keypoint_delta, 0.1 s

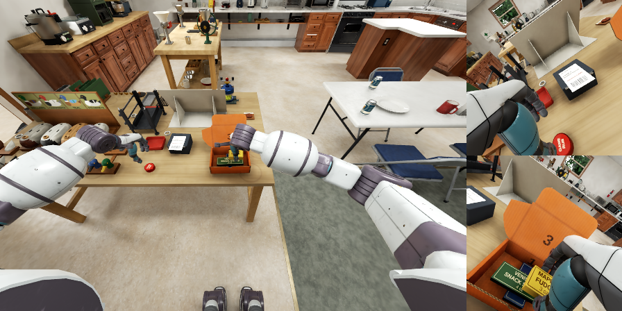R 13 617 532, 0 100 0, -2 0 100, 44, tips 21 25 153, 30 89 155, 6 89 154. L -471 611 521, -1 100 1, 0 1 -100, 55, tips 21 -21 153, 30 -96 155, 6 -96 155. Base. Head 0 50. Camera 1534, 0 77 64, 100 0 0

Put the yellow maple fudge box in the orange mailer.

R499505502499499516500499486t501512498i500492499m500495498 L500506499499501496499501505t500501500i500498500m500498500
